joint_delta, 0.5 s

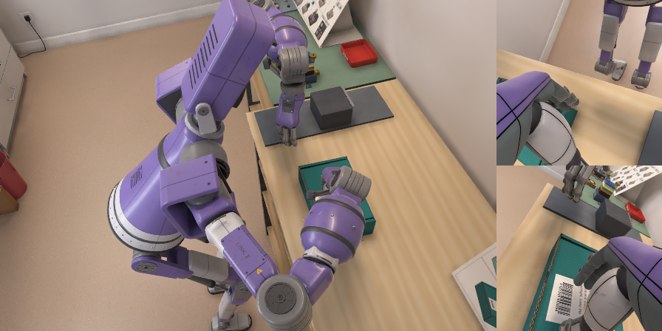R joints 131 73 -90 126 117 -64 -28, 382 -159 981, -6 1 -100, 18 98 0, 50, tips 15 15 125, 21 78 126, 4 83 126, -13 78 122. L joints 142 38 -83 127 118 -88 -33, 341 83 1039, 29 38 -88, 47 74 48, 96, tips 15 12 123, 21 -105 124, 4 -106 125, -13 -107 122. Torso joints 362. Base. Camera 159 -756 1898, 3 64 -77, 98 -16 -10

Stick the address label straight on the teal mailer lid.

R549652545463505414524546t500472498i500527499m500523499r500529499 L491679496466518549624500t500500500i500500500m500500500r500500500 B500500500
